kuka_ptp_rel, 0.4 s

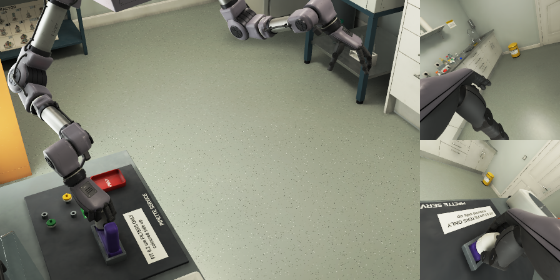R joints -10 36 92 47 -46 -20, 421 -458 852, 0 -1 -100, 96 27 0, 32, tips 14 23 124, 23 71 125, 5 69 125, -12 42 56, -28 39 51. L joints 19 20 99 3 -78 33, 576 429 1061, 13 -4 -99, -86 -50 -9, 96, tips 15 12 123, 26 -105 124, 5 -106 125, -16 -106 122, -40 -102 103. Torso joints 585. Base. Camera 1515 -969 1990, -61 52 -60, 66 75 -2

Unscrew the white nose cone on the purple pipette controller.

R: PTP_REL {A1 16.74, A2 0.74, A3 -18.64, A4 22.09, A5 -28.50, A6 -56.09}
R: GRIP(17.4)
